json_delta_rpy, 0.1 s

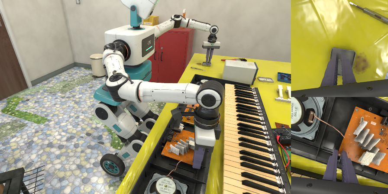R 519 -540 36, 0 0 -100, -15 99 0, 11. L 477 551 34, 0 0 -100, -95 -30 0, 10. Base. Camera 506 -974 516, -32 81 -50, 93 36 0

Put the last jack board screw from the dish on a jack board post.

{"left": {"position": {"x": 0.0, "y": -0.7, "z": 1.0}, "rotation": {"roll": -0.1, "pitch": 0.0, "yaw": -5.2}}}
